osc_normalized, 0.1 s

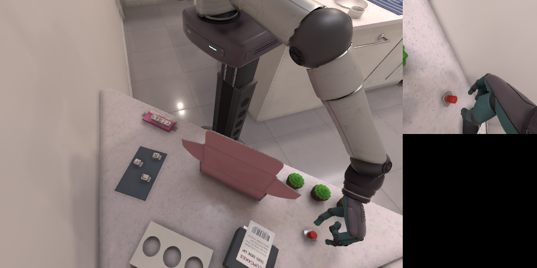R 184 646 83, 53 -22 -82, 38 93 0, 22, tips 15 21 124, 15 72 126, 7 43 74, -10 40 66, -21 39 60. Base. Camera 513 475 693, -36 -44 -82, -78 63 1

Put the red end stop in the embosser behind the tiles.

[0.014, -0.007, -0.062, 0.000, 0.000, 0.000, 0.54, 0.000, 0.000, 0.000, 0.000, 0.000, 0.000, 0.000, 0.000, 0.000, 0.000, 0.000, 0.000, 0.000, 0.000, 0.000, 0.000, 0.000, 0.000]
